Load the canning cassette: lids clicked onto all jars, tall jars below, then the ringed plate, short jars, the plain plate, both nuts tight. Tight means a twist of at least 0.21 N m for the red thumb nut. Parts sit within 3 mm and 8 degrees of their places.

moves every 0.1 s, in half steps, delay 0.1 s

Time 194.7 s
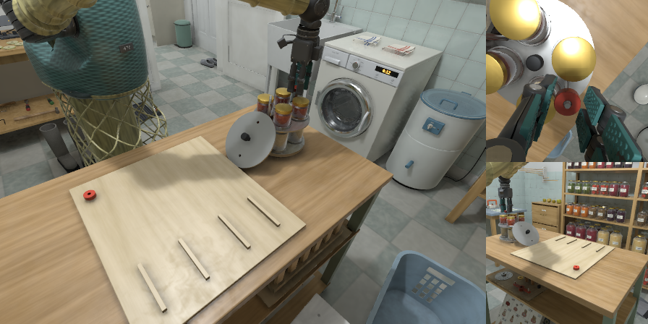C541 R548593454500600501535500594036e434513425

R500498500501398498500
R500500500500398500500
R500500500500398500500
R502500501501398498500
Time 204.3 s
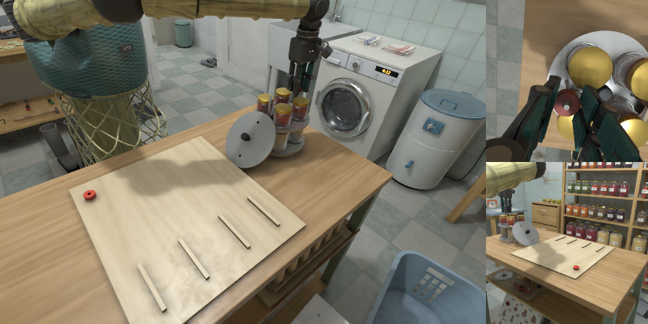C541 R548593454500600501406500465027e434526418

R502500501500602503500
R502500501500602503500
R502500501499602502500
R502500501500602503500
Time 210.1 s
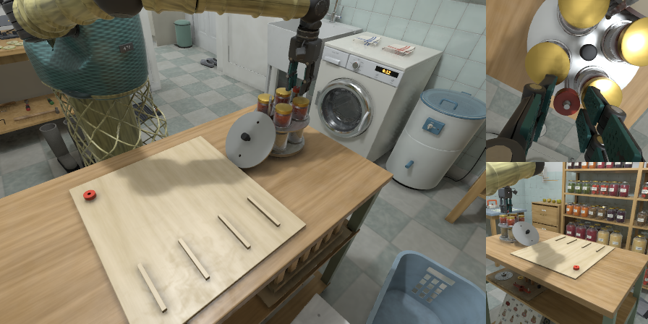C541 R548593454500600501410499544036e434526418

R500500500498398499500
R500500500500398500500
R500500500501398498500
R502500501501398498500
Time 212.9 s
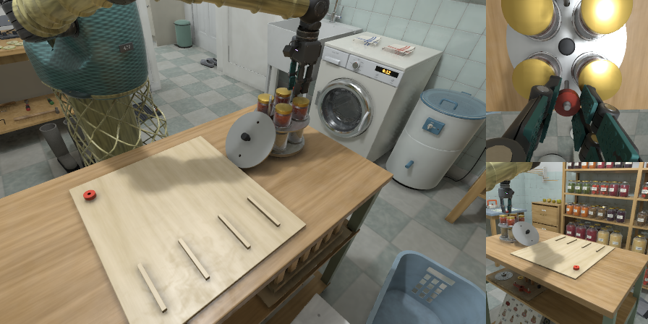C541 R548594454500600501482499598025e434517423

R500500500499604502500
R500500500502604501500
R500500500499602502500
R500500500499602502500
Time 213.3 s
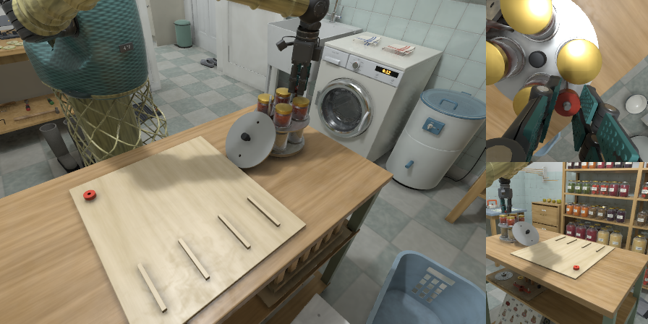C541 R548594454500600501556499583025e434512426

R500500500499602502500e501472524
R500502500499602502500
R500502500500602503500
R500502500500602503500
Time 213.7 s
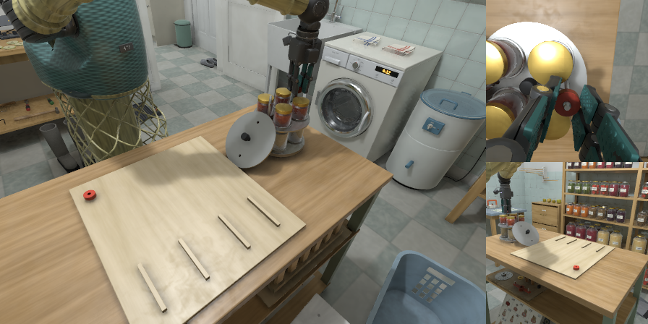C541 R548594454500600501598500520025e434507430

R500502500499602502500
R500502500499602502500e503472534
R500502500500590503500
R500502500500572503500
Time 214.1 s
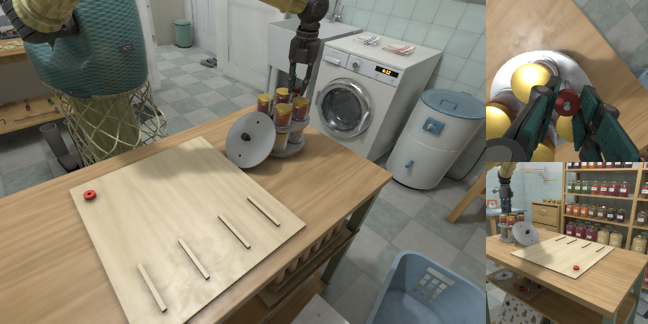C541 R548594454501600501586500449025e434501436

R498502499499546502500
R498502499499520502500
hold
hold
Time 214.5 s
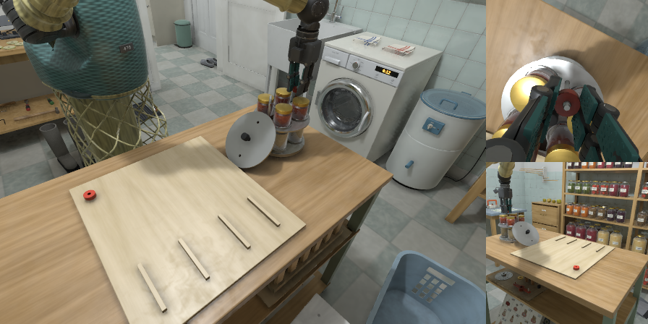C541 R548594454501600501573500432025e434500438

R500500500500500500500
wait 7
R500500500500500500510
hold
hold
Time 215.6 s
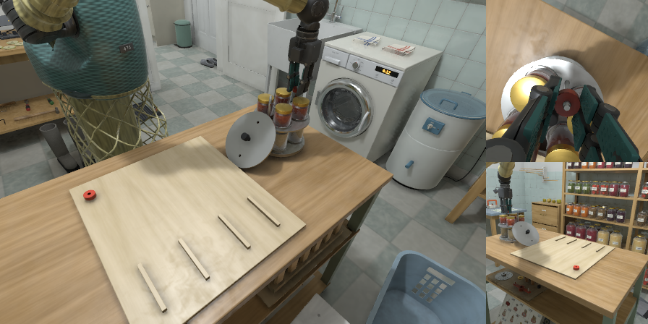C541 R548594454501600501573500432036e434500438

hold
hold
R500482500499500502500
R498458499
R487432494500494500500
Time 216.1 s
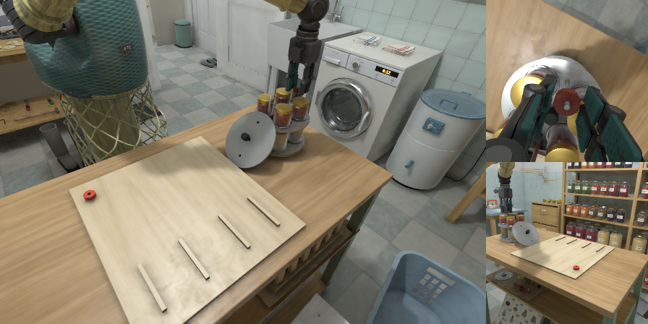C541 R549591454500600501573500432036e433498439

R469418484500486500504
R449434470500476500500
R433468462502468501500
R425500458502464501500
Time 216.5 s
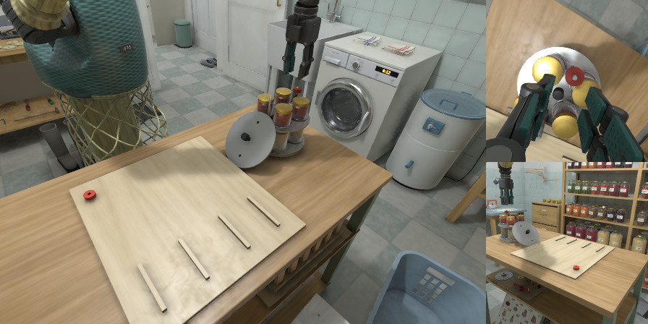C541 R540577450501600500582500442040e423489431

R424520457499462502500
R424528457499462502500
R424530460500462500500
R425530458502462501500
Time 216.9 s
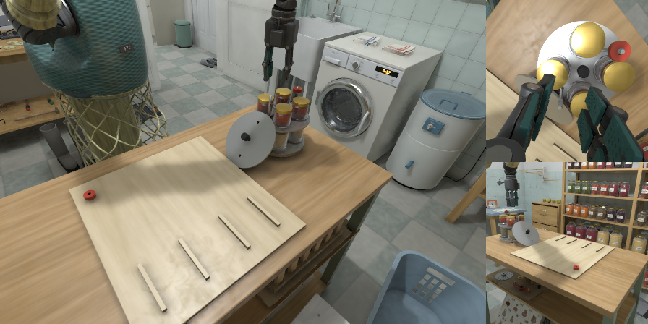C541 R524581441500600500595500468039e409486417

R424530457502462501500
R425530458500464500500
R424528460499464502500
R424528460499462502500
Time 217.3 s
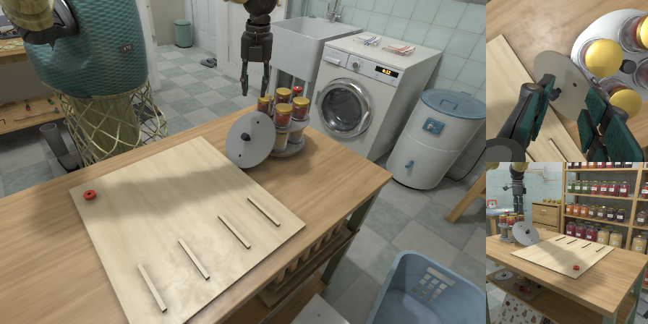C541 R507588431501600500600499496040e396487404

R425530458500462500500
R427530457500464500500
R425530458499464502500
R424530460499462502500
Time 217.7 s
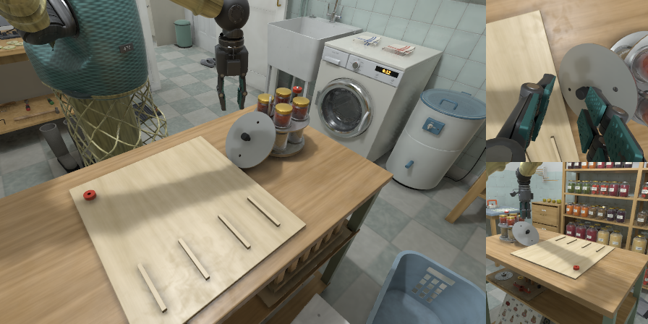C541 R491594422501600500597499524039e381490393

R425530458502462501500
R425530458502464501500
R425530458500464500500
R427528460499462502500
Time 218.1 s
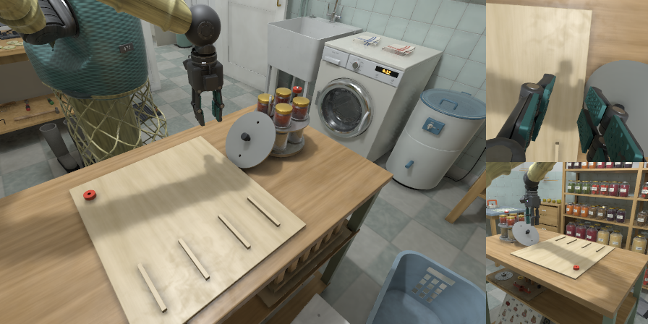C541 R474601413501600501586499550039e365495383

R427528460499462502500
R427530460500464500500
R424530460500464500500
R424528460500462500500
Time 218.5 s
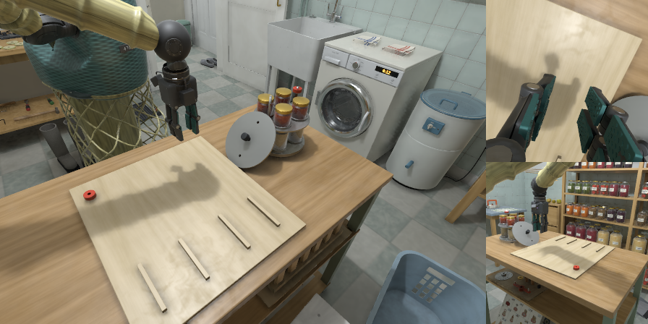C541 R458608404501600501569499573040e349502375

R425528458499462502500
R425530458499464502500
R427530460500464500500
R425530458500462500500
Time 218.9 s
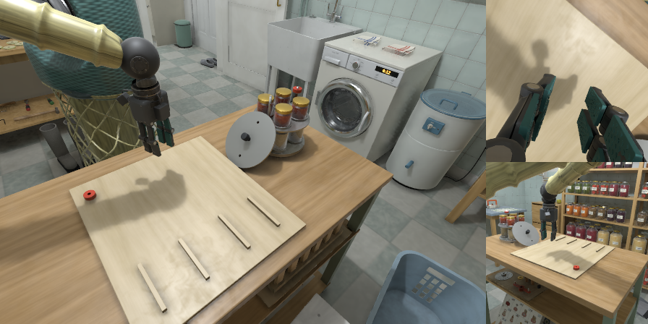C541 R442614395501600501546499589040e330510370

R425530458499462502500
R427528460499464502500
R426528461499464502500
R424530460500464500500
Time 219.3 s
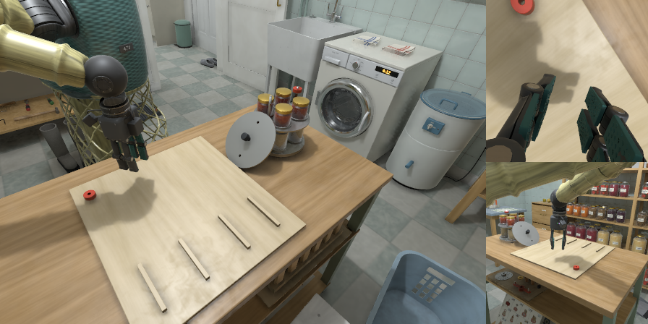C541 R425621385501600501519499598040e311520368

R427530460500462500500
R427530460499462502500
R430528462499464502500
R442522467499470502500
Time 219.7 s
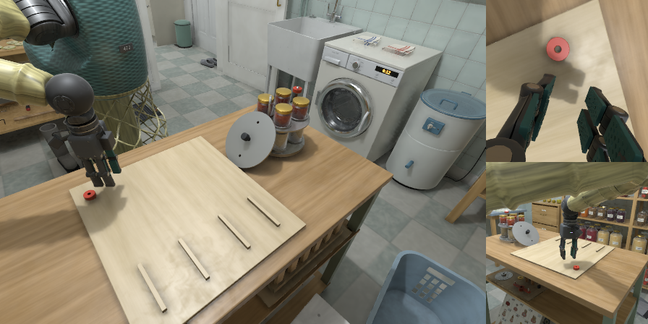C541 R409628376501600501490499600039e292532369

R455518476499478502500
R475510487499488502500
R491502495
hold
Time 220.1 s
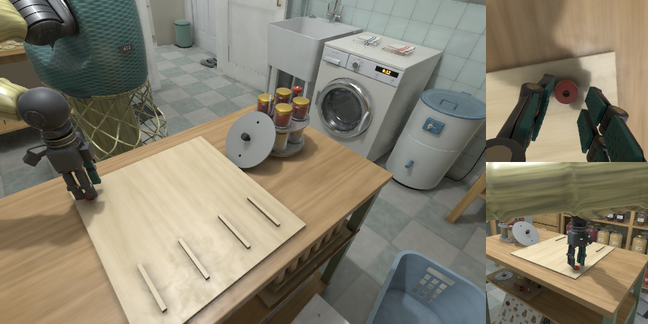C541 R400631372501600501476499597040e285538371

hold
hold
hold
hold
R502498504
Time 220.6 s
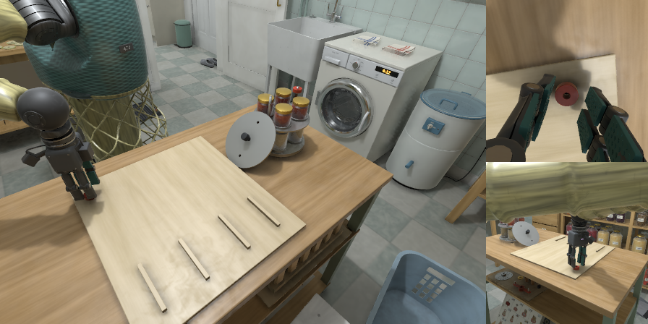C541 R400631372500600501476499597040e285538371

hold
hold
hold
R500510497
R500520497497498500500
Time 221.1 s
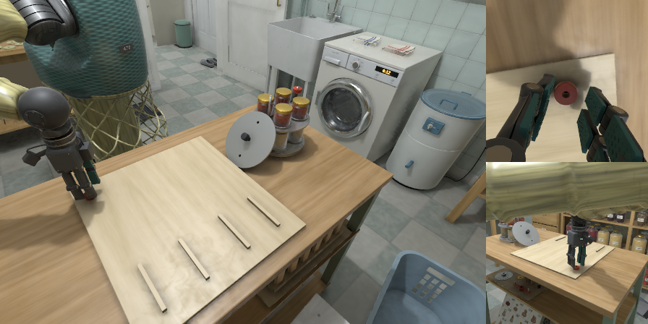C541 R400631372500600501476499597040e286537371

R500524497
R500520500
hold
R500502503
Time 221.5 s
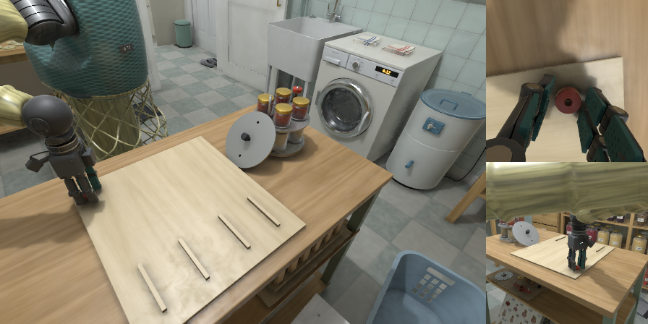C541 R400636371500600500476500597040e287537370

hold
hold
R500500500500500500480
hold
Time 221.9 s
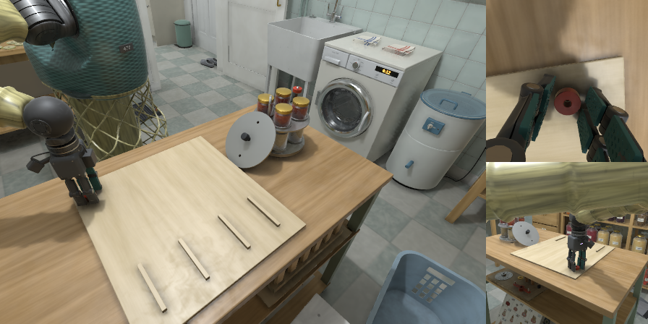C541 R400636371500600500476500597036e287538370

hold
hold
R503494503
R512478507500496500500
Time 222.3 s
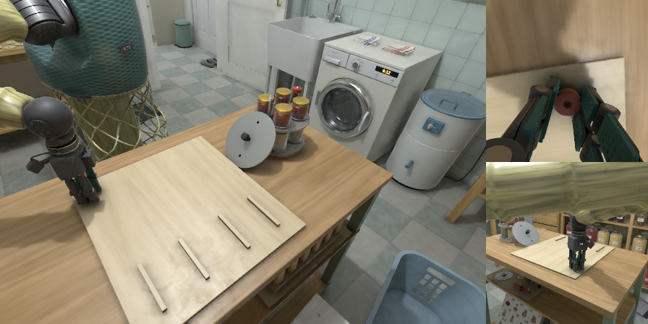C541 R400636371500600500476500597027e287537370

R522462514500488500504
R545454524500478500500
R564454533500470500500e566452490
R574458536500464500500
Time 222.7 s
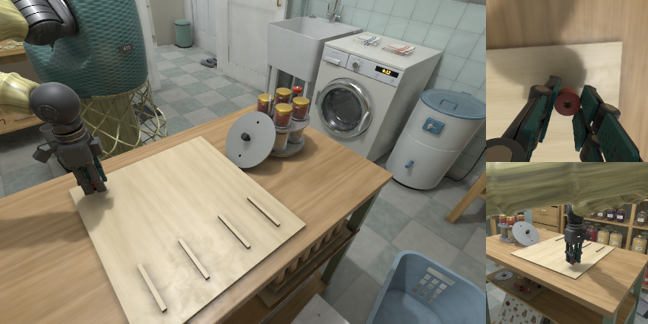C541 R409627376500600500461501592027e296530369

R573466538500462500500
R573470538500464500500
R573472538501464498500
R574470536501464498500
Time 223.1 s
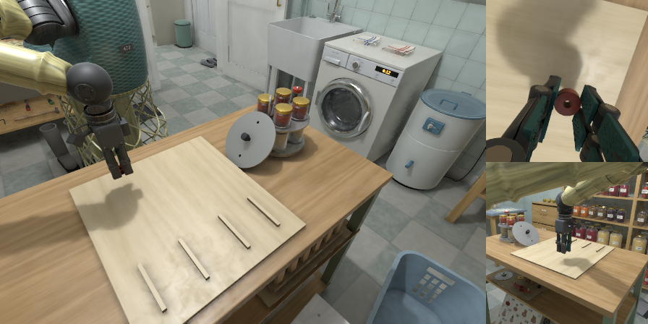C541 R426620384500600500437500578027e314519368

R571470536500464500500
R573470538500464500500
R573472538501464498500
R574472536501464498500
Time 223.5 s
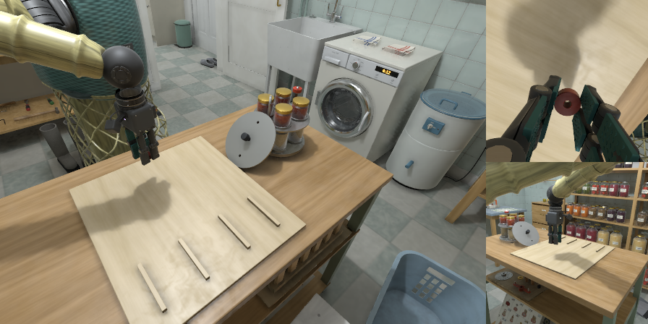C541 R442614392500600500418500558027e332512369

R573470535498464499500
R573470538498462499500
R573470538500462500500
R573472538500464500500
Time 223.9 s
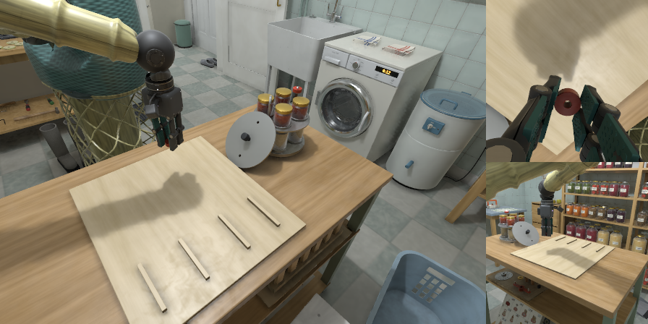C541 R458607399500600500405500532027e348508372

R573472538501464498500
R574470536501464498500
R573472535500464500500
R574472536498464499500
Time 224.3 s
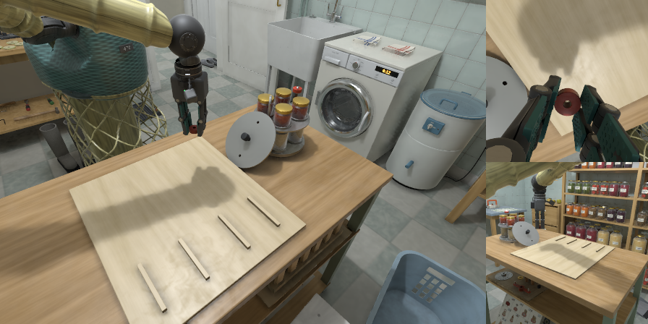C541 R474601407499600500400499505027e364506377

R573472538500464497500
R573472538500464497500
R571470536500464500500
R573472538500464500500
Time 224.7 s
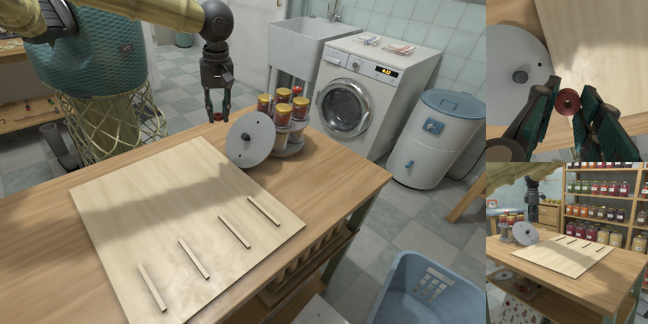C541 R490595415500600500402500478027e379505382

R574472536498464499500
R574470536498464499500
R573472538501464498500
R573474538500464500500
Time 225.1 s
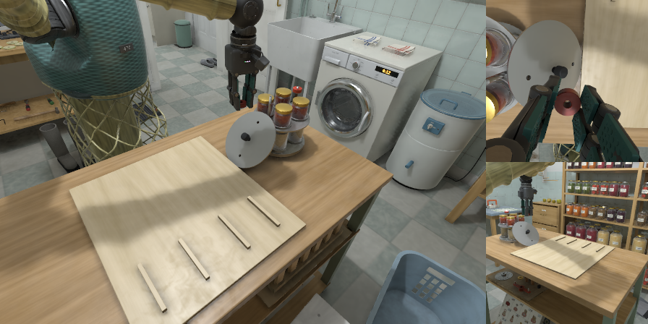C541 R506589423500600500412500452027e393507389

R574472536498464499500
R571472536498464499500
R567472535500466497500
R555478528500472497500
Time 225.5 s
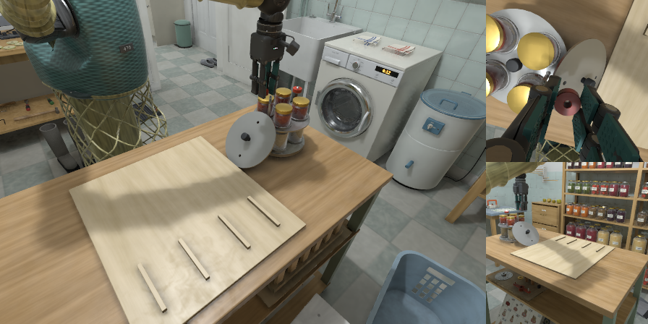C541 R522583431500600500428500430027e407509398

R539486519498480499500
R519492511500490500500
hold
hold
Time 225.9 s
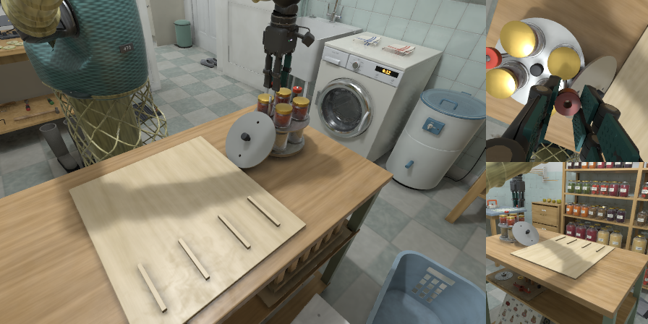C541 R527581433500600500435500424027e412510401

hold
R494510508
R487522513
R487530510
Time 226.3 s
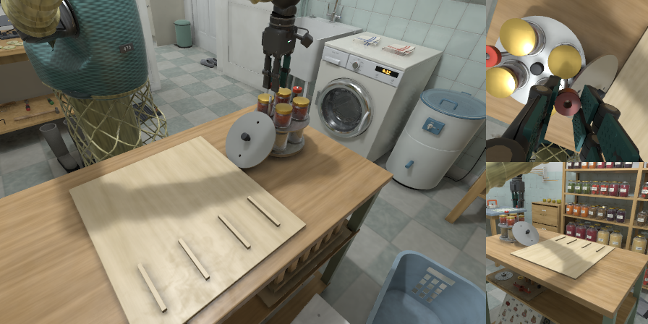C541 R525583435500600500435500424027e411510401

R492528506
R496518505
hold
hold
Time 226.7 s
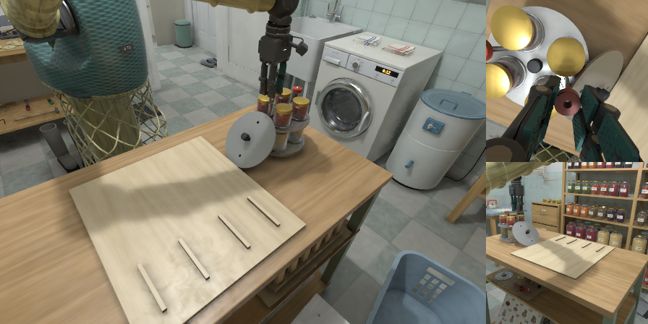C541 R524587435500600500435500424027e411511400

hold
hold
R500504500
R500508500
R500510500
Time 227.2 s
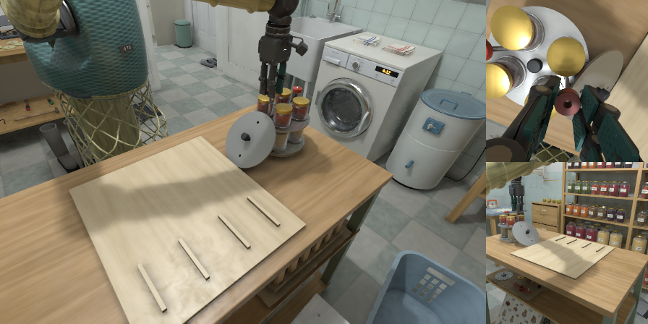C541 R524588435500600500435500424027e411512400

R500512500
R500512500
R500510500
R500510500
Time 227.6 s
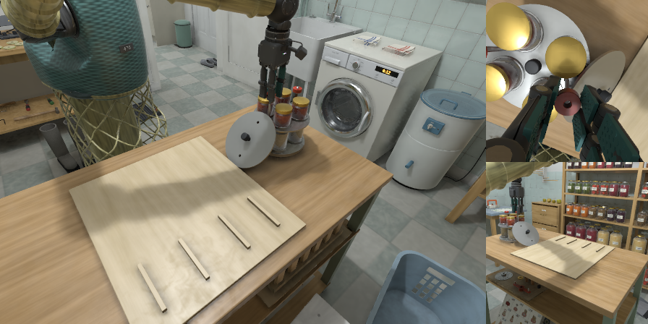C541 R524591435500600500435500424027e411513399

R500510500
R500510500
R500510500
R500508500
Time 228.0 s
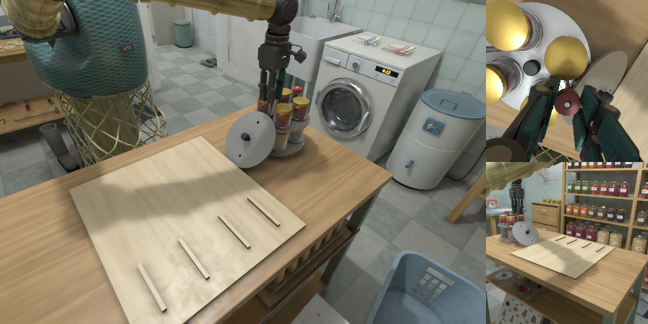C541 R524592436500600500435500424027e412514399

hold
R500500500
hold
hold
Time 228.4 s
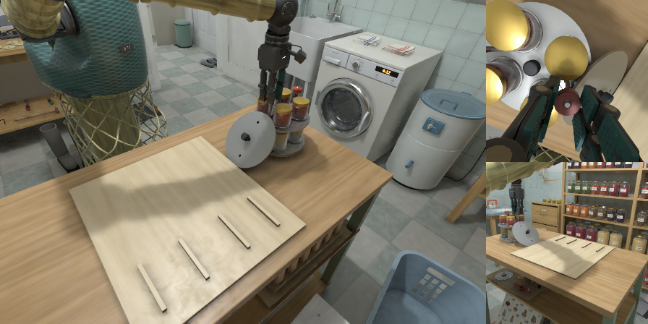C541 R524592436500600500435500424027e411514399

hold
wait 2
R500502500500542500500
R500502500500586500500
R500504500500602500500
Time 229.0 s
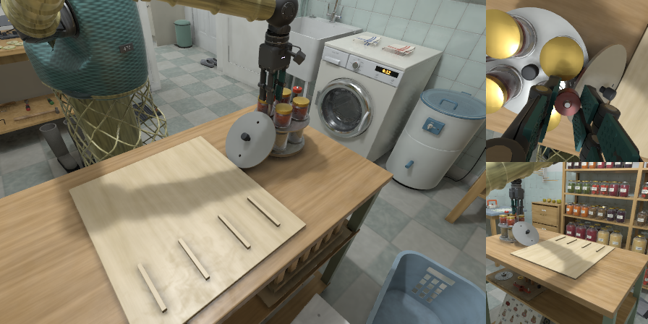C541 R524592436500600500415500448027e412512400

R498504499500604500500
R498504499500602500500
R498504499500602500500e500466521
R498504499500604500500
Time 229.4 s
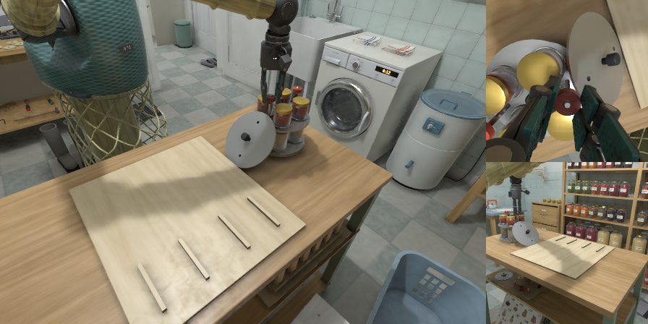C541 R525592436500600500402500522027e412505404

R498504499500604500500
R497504500500604500500
R497504500500602500500
R497504500500602500500e506462534
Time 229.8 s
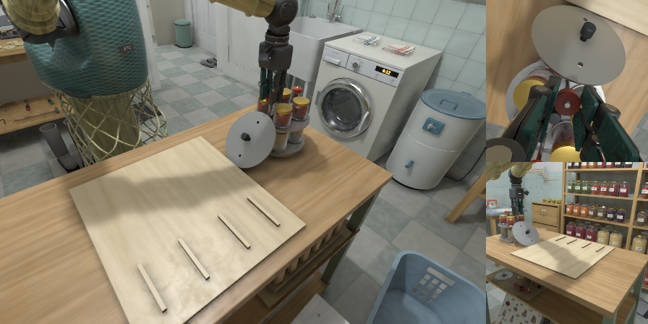C541 R525592435501600500446500584027e412499409

R497504500499604502500
R497504500500604503500
R497504500502604501500
R497504500500604500500e508462543
